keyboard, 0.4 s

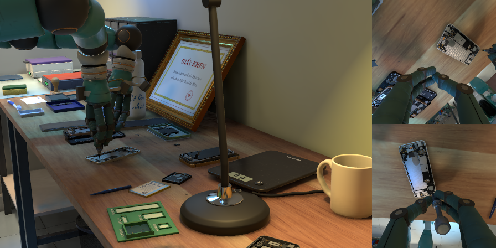R -214 330 1169, 0 100 0, 56 0 -83, 4, tips 0 -11 145, 12 9 146, -12 12 145. L -202 335 1324, -20 95 -24, -33 -29 -90, 0, tips 0 4 145, 12 -4 146, -12 -5 146. Base. Camera 391, -1 25 97, 100 2 0

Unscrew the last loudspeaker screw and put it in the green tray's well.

R> f2 x4 thumb 0 3 -2 index 0 -3 -2 middle 0 -2 -1
